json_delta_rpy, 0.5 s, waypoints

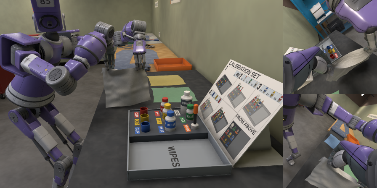R 411 -2 215, 0 0 -100, -34 94 0, 0, tips 14 50 122, 18 62 124, 3 59 124, -13 58 122. L 560 53 214, 0 0 -100, -34 94 0, 0, tips 17 -52 121, 20 -65 124, 3 -57 125, -13 -57 122. Base. Camera 913 -978 480, -29 89 -36, 95 30 -3

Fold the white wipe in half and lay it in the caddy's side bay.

{"right": {"position": {"x": -15.5, "y": 43.5, "z": -38.9}, "rotation": {"roll": 0.0, "pitch": -0.1, "yaw": 0.0}, "thumb": {"thumb_x": 6.8, "thumb_y": 33.9, "thumb_z": -22.3}, "index": {"index_x": 1.9, "index_y": -22.1, "index_z": -9.0}, "middle": {"middle_x": 0.7, "middle_y": -9.4, "middle_z": -4.2}}, "left": {"position": {"x": -15.4, "y": 42.9, "z": -38.8}, "rotation": {"roll": -0.1, "pitch": -0.1, "yaw": 0.0}, "thumb": {"thumb_x": 3.7, "thumb_y": -30.6, "thumb_z": -21.3}, "index": {"index_x": 0.2, "index_y": 20.4, "index_z": -7.8}, "middle": {"middle_x": 1.2, "middle_y": 11.6, "middle_z": -6.1}, "ring": {"ring_x": 0.0, "ring_y": -0.1, "ring_z": 0.0}}, "base": {"forward": 0.0, "left": 0.1, "turn_left": 0.0}}
